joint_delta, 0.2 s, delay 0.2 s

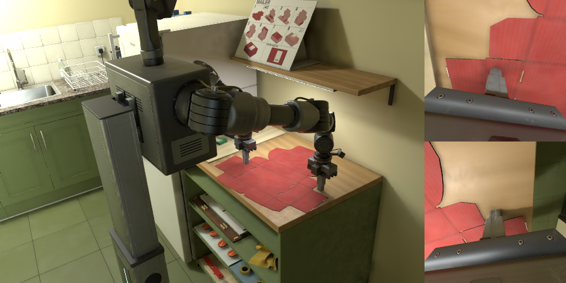R joints 74 5 -112 43 -62 5 -47, 613 -162 14, 0 0 -100, -2 -100 0, 0. L joints 76 22 -115 80 -58 -7 -33, 524 208 15, 0 -1 -100, -3 -100 1, 0. Torso joints 896. Base. Camera -369 -975 843, 47 77 -43, 83 -55 -8

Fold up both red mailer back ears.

R497562529646495425562500 L496498498493503501496501 B500500500
